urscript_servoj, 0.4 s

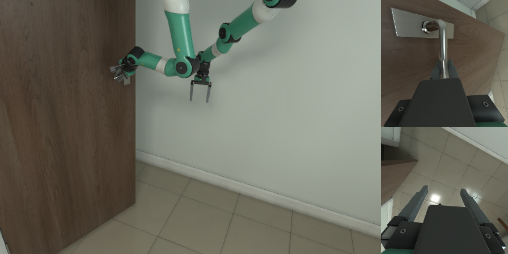R joints -34 44 11 0 -54 34, 334 28 863, 0 0 -100, 0 -100 0, 80. L joints 66 -26 120 24 -51 -110, 192 442 1002, 56 49 -67, -35 -59 -73, 16. Torso joints 471. Base. Camera -1130 79 1548, 86 -1 -51, 4 -99 10
servoj([-0.5939, 0.7605, 0.1866, 0.0003, -0.9488, 0.5936]) # right
rq_move(0) # right
servoj([1.1516, -0.4545, 2.0966, 0.4197, -0.8952, -1.9245]) # left
rq_move(205) # left
set_torso([0.471])
set_base([0.000, 0.000, 0.0000])

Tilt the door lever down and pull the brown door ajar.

servoj([-0.5916, 0.7632, 0.1811, -0.0010, -0.9440, 0.5921]) # right
servoj([1.1553, -0.5933, 2.2044, 0.3465, -0.8491, -2.0304]) # left
rq_move(255) # left
